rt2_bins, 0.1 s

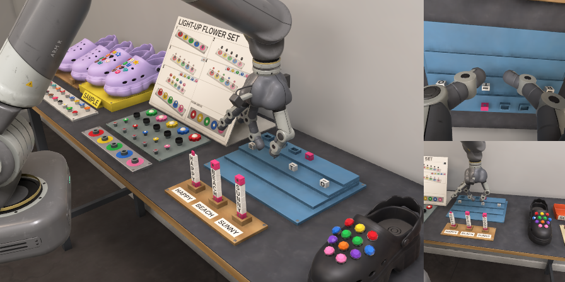R 607 91 106, -2 2 -100, -41 91 2, 24, tips 0 -25 176, 30 125 157, 0 23 178, -30 125 157. Base. Camera 277 -920 666, 18 87 -45, 97 -23 -7

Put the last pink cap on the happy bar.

0 144 133 124 127 128 126 214 128 128 128 128 128 128 128 128 128 128 128 128 128 128 128
